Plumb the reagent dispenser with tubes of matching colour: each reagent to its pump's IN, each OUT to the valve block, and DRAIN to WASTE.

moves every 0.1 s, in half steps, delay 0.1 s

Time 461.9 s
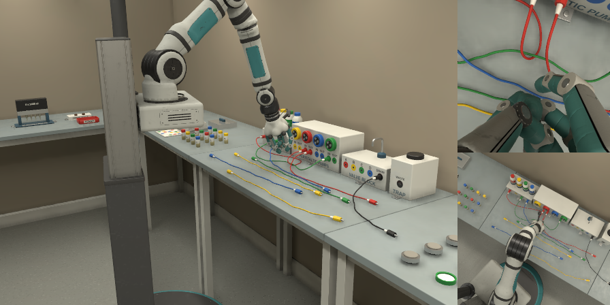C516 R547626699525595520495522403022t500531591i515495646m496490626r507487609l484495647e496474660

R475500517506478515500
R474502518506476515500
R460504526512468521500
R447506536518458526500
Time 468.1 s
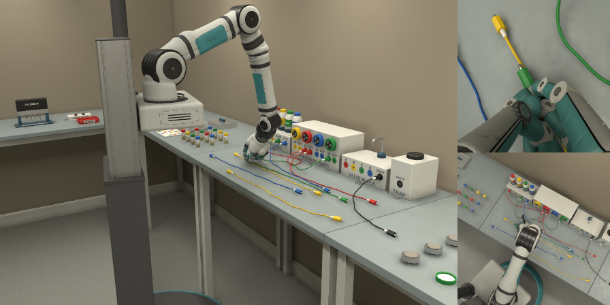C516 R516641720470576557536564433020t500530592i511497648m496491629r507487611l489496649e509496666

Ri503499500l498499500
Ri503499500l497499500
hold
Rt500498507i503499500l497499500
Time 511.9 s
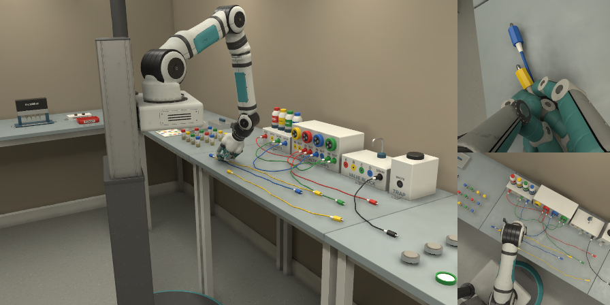C516 R485642728454577545555564447020t500530592i509497647m496491630r507487611l489497648e496495680

Ri495501498
Rt500498507i495501498
Rt500498507i494501497l504501499
Rl505500499
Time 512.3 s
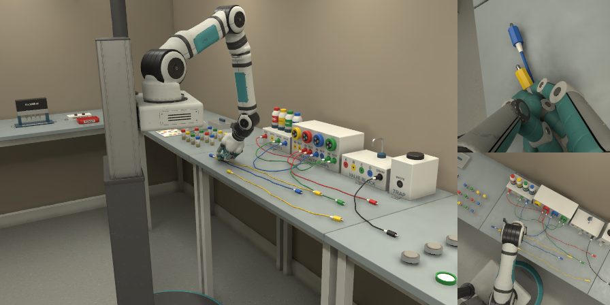C516 R485642728454577545555564447020t500530593i508498647m496491630r507487611l489497648e496495680

hold
hold
hold
hold
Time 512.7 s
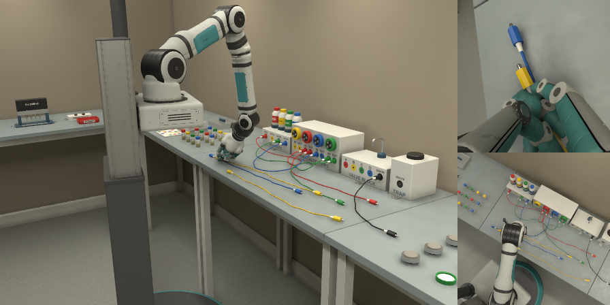C516 R485642728454577545555564447020t500531593i508498647m496491630r507487611l489497649e496495680

R499496498
R499494498
R499492498
R498490497
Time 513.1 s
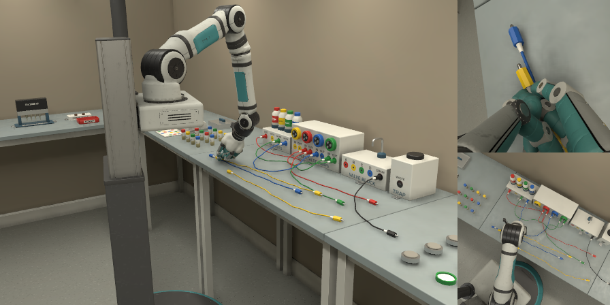C516 R485641728454577545555564447020t500530594i508498647m496491630r507487611l489497649e496495679

R498488497
R498482497
R499476498
R499480498
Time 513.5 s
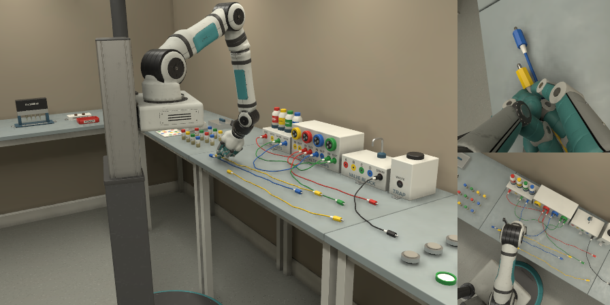C516 R485638728454577545555564447020t500531593i508498647m496491630r507488612l489497649e495492678

hold
hold
hold
R499490498497504499500
R501482502492510498500
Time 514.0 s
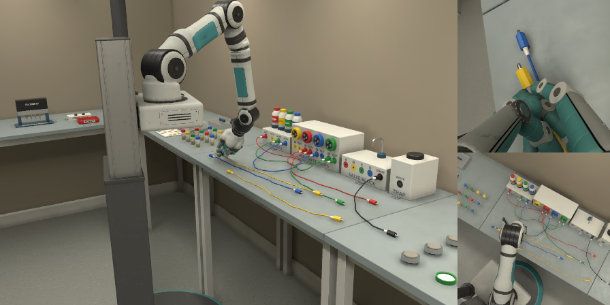C516 R485637728454577545555564446020t500530594i508498647m496491630r507487611l489497649e495490678

R507476508488518495500
R514476515484526493500
R524480525483532491500
R528486532483534491500
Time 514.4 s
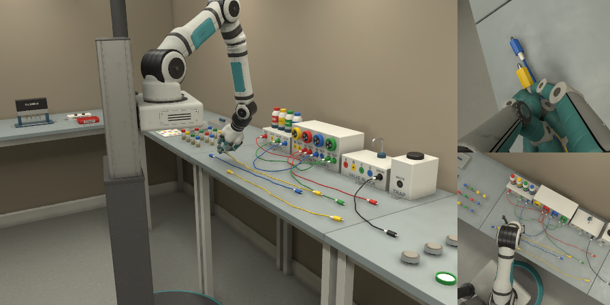C516 R489632731466584543546555430020t500531593i508498647m496491630r507488612l489497649e489484678

R532490534486536492500
R533492536488536491500
R532494534490536492500
R532494534492538491500
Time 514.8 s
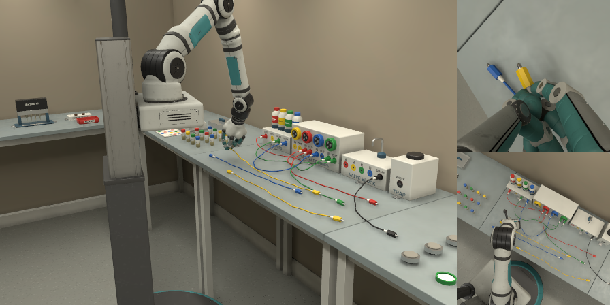C516 R496631739482589542528545415020t500530594i508498647m496491630r507487611l489497649e485482679

R532492534493538492500
R530492535495538491500
R532494534496538493500
R531494533498538492500
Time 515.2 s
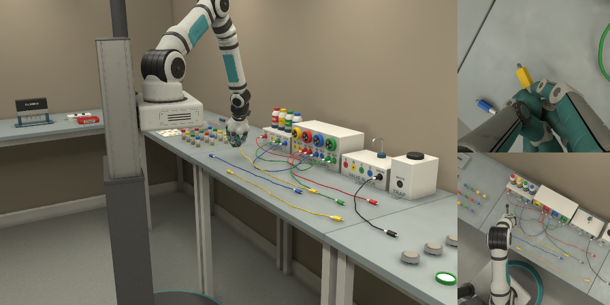C516 R504630747498591540505540409020t500530593i508498647m496491630r507488612l489497649e481482682

R531494533499538494500
R529494534500538493500
R529494534503538493500
R528494532506538494500
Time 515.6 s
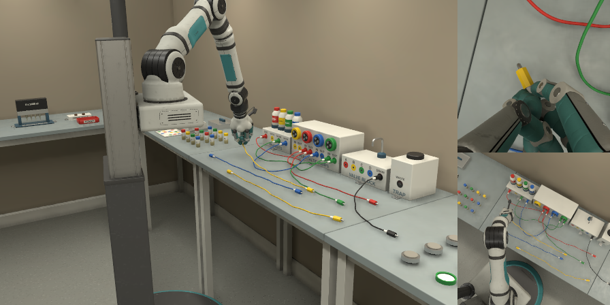C516 R511630754513591539481541411020t500530594i508498647m496491630r507487611l489497649e478484685

R529494534506540494500
R529496534508540493500
R528496532508538493500
R529496529510536494500
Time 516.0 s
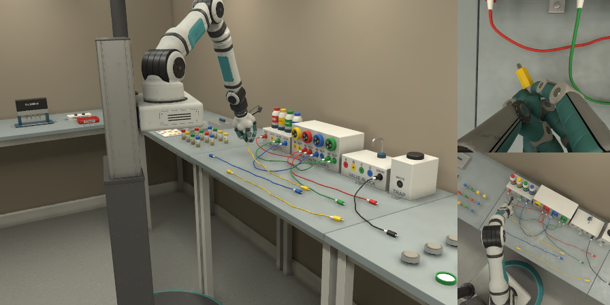C516 R517629761526589537461545420020t500530593i508498647m496491630r507488612l489497649e476488688

R529498529512536493500
R530502527512536493500
R530506524513536495500
R529506522513536495500
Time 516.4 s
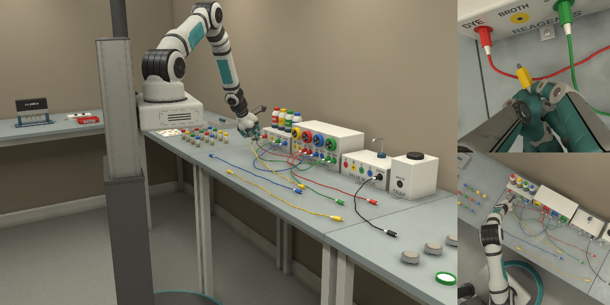C516 R524630767540585535443553437020t500531593i508498647m496491630r507487612l489497649e476493692

R526506520511532496500
R520506514511526496500
R517504509510518497500
R510502506505512497500
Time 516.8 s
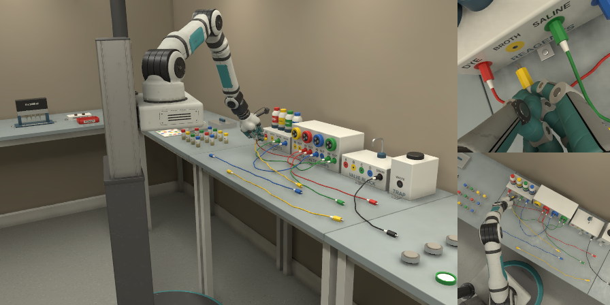C516 R530632771550581532433559455020t500530594i508498647m496491630r507487611l489497649e475499695

hold
hold
hold
hold
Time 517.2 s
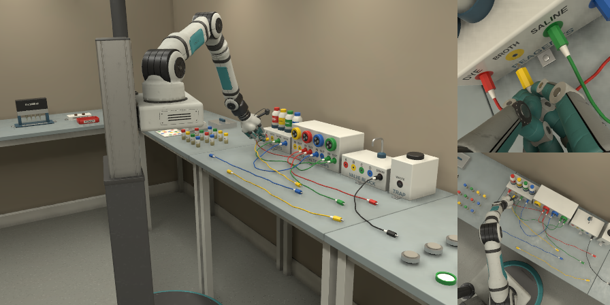C516 R531632772552580531432560458020t500530594i508498647m496491630r507487612l489497649e475500695

hold
R504498500499502498500
R510498501498504497500
R511496503499504498500
R509496504
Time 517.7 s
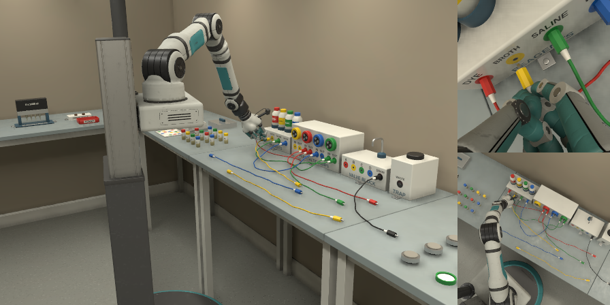C516 R533632772553580529432561459020t500530593i508498647m496491630r507488612l489497649e475501696

R508498502
R507498500501500497500
R507498500506500487500
R509498504513500478500
